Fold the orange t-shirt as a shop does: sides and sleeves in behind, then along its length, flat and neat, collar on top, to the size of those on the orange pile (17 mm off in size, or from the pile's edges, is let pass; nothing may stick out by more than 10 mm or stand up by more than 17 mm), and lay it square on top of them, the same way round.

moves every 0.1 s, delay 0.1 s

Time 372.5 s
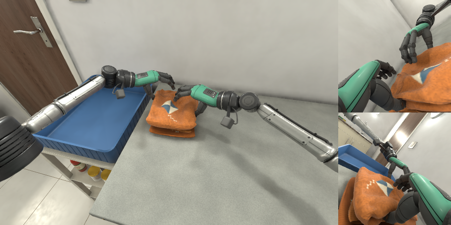C544 R512593357451581532432441544071t515503624i521590625m504589625r487590622l473588610e601573261 L494593378555582516421557476071t515497625i521411626m504410625r488410622l473410609e420559287 E502532

hold
L500500497t500499499
hold
Rt501501500
hold
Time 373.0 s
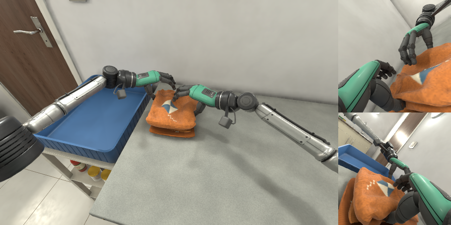C544 R511593357451581532432441544071t515504624i521590625m504589625r487590622l473588610e600573261 L495593378555582516421557476071t515496624i521411626m504410625r488410622l473410609e421559287 E502532

hold
Rt501502500 Lt501499501
L500500497
Rt502502500
hold
Lt501500500
hold
R499499498 L500499497
R499497498 L500496497
R500495499 L500494497
R500493499 L499493497
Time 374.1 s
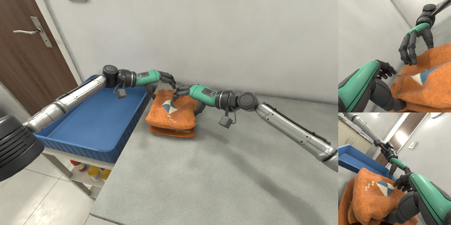C544 R511592357451581532432441544070t516504624i521590625m504589625r487590622l473588610e601572262 L495592378555582516421557476071t515496624i521411626m504410625r488410622l473410609e421559287 E502532

R501493499 L499493497
R502494499t499500500 L497494497
R505495499t499499500 L495495497t499500500
R509495499 L491496496
R511497500 L489497496
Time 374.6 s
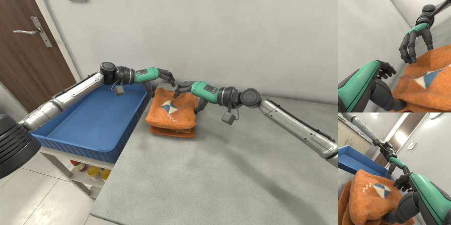C544 R514589357451581532432441544070t515504624i521590625m504589625r487590622l473588610e602571261 L493589378555582516421557476071t515496624i521411626m504410625r488410622l473410609e419558287 E502532

R511499500 L489499495
R511500501 L491500495
R512501502 L491500495
R511501503 L491500494
R510501502 L492500493
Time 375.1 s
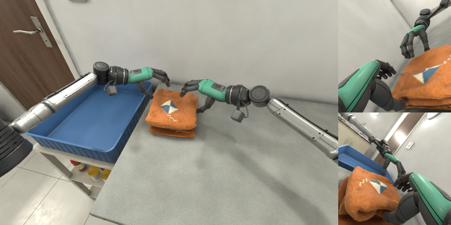C544 R520589359451581532432441544070t515504624i521590625m504589625r487590622l473588610e603571260 L488589377555582516421557476071t515496624i521411626m504410625r488410622l473410609e415558285 E502532

R509501502e494500507 L492501493
R509500503 L493501494
R507500503 L495500495e506497504
R506501502 L496500495
R504501501 L497500496
